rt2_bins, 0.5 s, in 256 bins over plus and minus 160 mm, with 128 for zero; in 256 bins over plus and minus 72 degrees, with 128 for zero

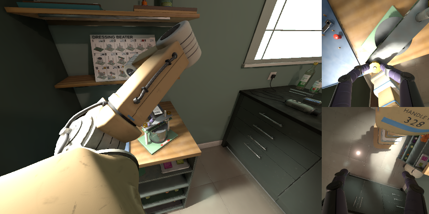R 257 -202 425, 0 0 -100, 0 100 0, 126, tips 0 -74 146, 0 74 147. L 229 545 167, 0 0 -100, 82 -58 0, 22, tips 0 18 145, 0 -20 146. Base. Head 61 31. Camera 63 81 567, 42 75 -52, 87 -49 0

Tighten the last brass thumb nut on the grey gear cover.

0 128 128 128 128 128 128 0 128 128 128 128 128 128 128 128 128 128 127 122 240 128 128 128 128 128 128 128 128 128 128 128
